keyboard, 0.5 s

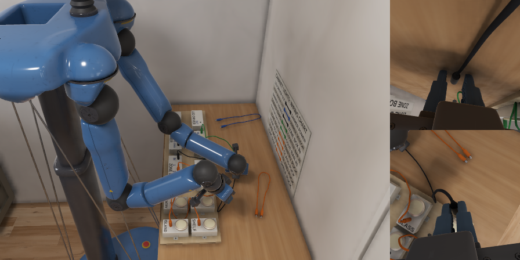R 117 875 776, 37 87 34, 67 0 -74, 10. L 197 1040 1085, 12 77 63, -98 0 18, 25. Base. Camera 1059, 0 60 80, 100 -1 0

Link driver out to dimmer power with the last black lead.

R> d1 r4 l1 x10 L> d1 r6 k1 q2 l1 x25
